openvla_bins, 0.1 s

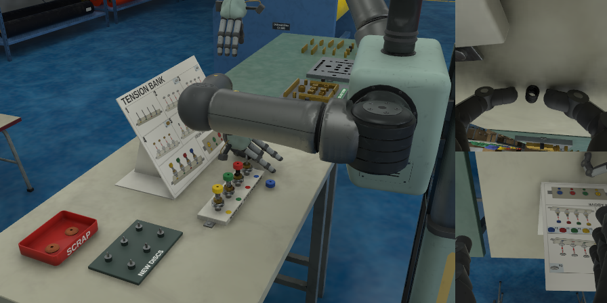R 21 -335 1509, 1 89 46, -30 44 -85, 126, tips 0 -75 145, 23 74 147, 0 74 147, -23 74 147. L 68 20 1475, 37 60 71, -77 -23 59, 25, tips 0 22 129, 23 -102 129, 0 -21 131, -23 -101 131. Base. Camera 701, -1 -89 -46

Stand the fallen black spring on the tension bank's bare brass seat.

128 128 128 128 128 128 255 128 128 128 128 128 128 128 128 128 128 128 128 128 128 128 128 128 128 41 128 126 128 128 127 128 128 130 128 128 128 128 128 128 128
